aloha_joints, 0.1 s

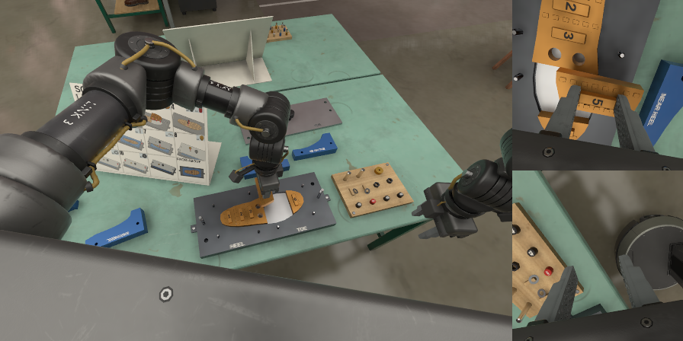R joints 95 59 -120 128 -68 -13 60, 370 -373 947, 0 0 -100, -100 -10 0, 48. L joints 82 3 -110 97 -70 -10 114, 438 35 891, 0 0 -100, 93 37 1, 39. Torso joints 835. Base. Head 9 59. Camera 118 10 1516, 52 8 -85, 15 -99 0
[1.437, 0.057, -1.925, 1.687, -1.230, -0.179, 1.998, 0.36, 1.662, 1.030, -2.099, 2.234, -1.184, -0.232, 1.047, 0.44, 0.835, 0.000, 0.000, 0.000, 0.155, 1.021]

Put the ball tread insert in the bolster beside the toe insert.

[1.414, -0.056, -1.903, 1.620, -1.254, -0.175, 2.061, 0.00, 1.662, 1.029, -2.099, 2.235, -1.184, -0.233, 1.049, 0.44, 0.835, 0.000, 0.000, 0.000, 0.154, 1.021]
